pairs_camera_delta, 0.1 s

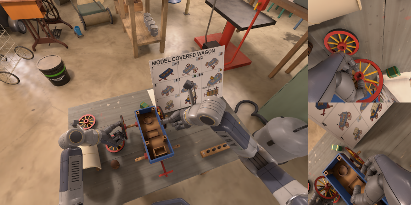R 39 79 627, -82 36 44, 45 -5 89, 20, tips 17 23 106, 17 72 108, 6 43 75, -10 41 66, -21 39 60. L -140 116 715, 74 -46 49, -6 -77 -64, 9, tips 18 -30 107, 18 -63 108, 6 -45 63, -10 -43 56, -22 -42 51. Base. Camera 731, 2 -58 -81

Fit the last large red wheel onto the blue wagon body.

R: position x=+0 y=+0 z=+0 grip=+1 thumb thumb_x=+0 thumb_y=+0 thumb_z=+0 index index_x=+0 index_y=-1 index_z=+0 middle middle_x=+0 middle_y=+0 middle_z=+0 ring ring_x=+0 ring_y=+0 ring_z=+0 little little_x=+0 little_y=+0 little_z=-1 | L: position x=+5 y=-2 z=+1 rotation rx=+0.0 ry=+0.2 rz=+0.2 grip=-9 thumb thumb_x=+1 thumb_y=-4 thumb_z=-2 index index_x=+1 index_y=+6 index_z=-3 middle middle_x=+0 middle_y=+0 middle_z=+1 ring ring_x=+0 ring_y=+0 ring_z=+0 little little_x=+1 little_y=+1 little_z=+1 | base forward=+0 left=+0 turn_left=+0.0
